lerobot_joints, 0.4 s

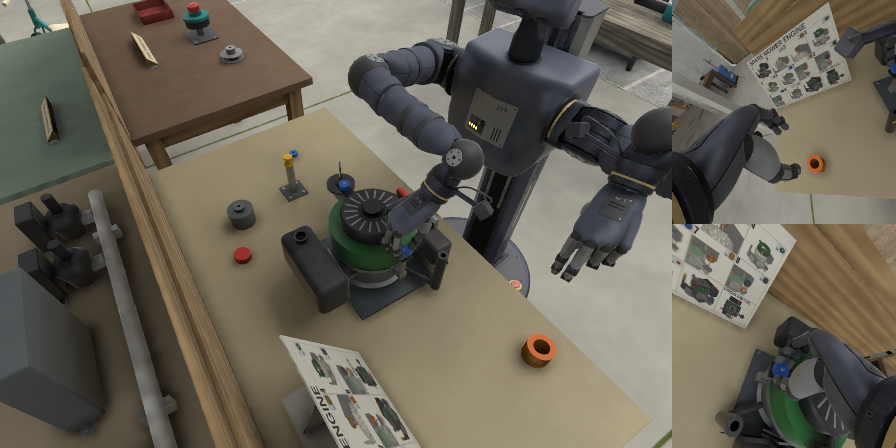R joints 108 -7 -95 80 72 -94 102, 530 126 956, 0 0 -100, 96 -28 0, 16, tips 14 31 124, 25 62 125, 3 63 125, -10 43 56, -22 42 51. L joints 133 84 -92 125 88 -99 51, 399 370 1073, 0 0 -100, -98 -22 0, 58, tips 15 -10 125, 24 -83 126, 6 -83 125, -10 -40 66, -22 -39 60. Torso joints 568. Base. Camera 932 451 1639, -37 -53 -76, -78 62 -4
{"right_j1.pos": 107.6, "right_j2.pos": -6.8, "right_j3.pos": -95.2, "right_j4.pos": 79.9, "right_j5.pos": 72.2, "right_j6.pos": -93.8, "right_j7.pos": 102.0, "right_grip.pos": 17, "right_thumb_x.pos": 13.6, "right_thumb_y.pos": 31.3, "right_thumb_z.pos": 123.6, "right_index_x.pos": 24.9, "right_index_y.pos": 61.7, "right_index_z.pos": 124.8, "right_middle_x.pos": 3.4, "right_middle_y.pos": 63.3, "right_middle_z.pos": 125.4, "right_ring_x.pos": -10.1, "right_ring_y.pos": 43.2, "right_ring_z.pos": 55.7, "right_little_x.pos": -22.0, "right_little_y.pos": 41.9, "right_little_z.pos": 50.6, "left_j1.pos": 133.1, "left_j2.pos": 84.1, "left_j3.pos": -91.6, "left_j4.pos": 125.4, "left_j5.pos": 87.8, "left_j6.pos": -98.7, "left_j7.pos": 50.7, "left_grip.pos": 60, "left_thumb_x.pos": 15.2, "left_thumb_y.pos": -10.4, "left_thumb_z.pos": 124.6, "left_index_x.pos": 23.9, "left_index_y.pos": -83.0, "left_index_z.pos": 125.5, "left_middle_x.pos": 6.1, "left_middle_y.pos": -83.2, "left_middle_z.pos": 125.3, "left_ring_x.pos": -10.2, "left_ring_y.pos": -40.3, "left_ring_z.pos": 65.7, "left_little_x.pos": -21.8, "left_little_y.pos": -38.8, "left_little_z.pos": 59.8, "t1.pos": 568.0, "forward.pos": 0.0, "left.pos": 0.0, "turn_left.pos": 0.0}

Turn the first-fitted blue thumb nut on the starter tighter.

{"right_j1.pos": 107.7, "right_j2.pos": -6.8, "right_j3.pos": -95.3, "right_j4.pos": 79.8, "right_j5.pos": 72.2, "right_j6.pos": -93.8, "right_j7.pos": 102.3, "right_grip.pos": 22, "right_thumb_x.pos": 12.0, "right_thumb_y.pos": 26.8, "right_thumb_z.pos": 123.1, "right_index_x.pos": 24.2, "right_index_y.pos": 64.4, "right_index_z.pos": 124.0, "right_middle_x.pos": -1.7, "right_middle_y.pos": 65.2, "right_middle_z.pos": 124.5, "right_ring_x.pos": -10.2, "right_ring_y.pos": 43.5, "right_ring_z.pos": 55.6, "right_little_x.pos": -21.3, "right_little_y.pos": 41.3, "right_little_z.pos": 51.0, "left_j1.pos": 133.1, "left_j2.pos": 84.0, "left_j3.pos": -91.6, "left_j4.pos": 125.4, "left_j5.pos": 87.8, "left_j6.pos": -98.8, "left_j7.pos": 50.8, "left_grip.pos": 60, "left_thumb_x.pos": 15.2, "left_thumb_y.pos": -10.5, "left_thumb_z.pos": 124.6, "left_index_x.pos": 23.9, "left_index_y.pos": -82.9, "left_index_z.pos": 125.5, "left_middle_x.pos": 6.1, "left_middle_y.pos": -84.2, "left_middle_z.pos": 125.3, "left_ring_x.pos": -10.2, "left_ring_y.pos": -40.2, "left_ring_z.pos": 65.6, "left_little_x.pos": -21.5, "left_little_y.pos": -38.8, "left_little_z.pos": 59.9, "t1.pos": 567.9, "forward.pos": 0.1, "left.pos": 0.0, "turn_left.pos": 0.0}
